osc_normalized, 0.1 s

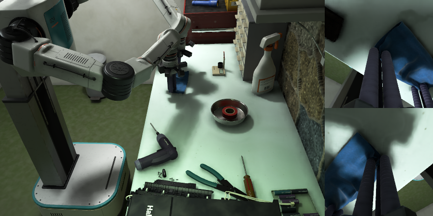R 571 49 14, 0 -6 -100, -11 -99 6, 12. L 585 210 32, -12 7 -99, 80 -58 -14, 9. Camera 690 -1130 808, -12 79 -61, 99 9 -7

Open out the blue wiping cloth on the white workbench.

[0.009, 0.004, 0.000, 0.000, 0.000, 0.000, 0.89, 0.000, 0.000, 0.000, 0.000, 0.000, 0.000, 0.93]
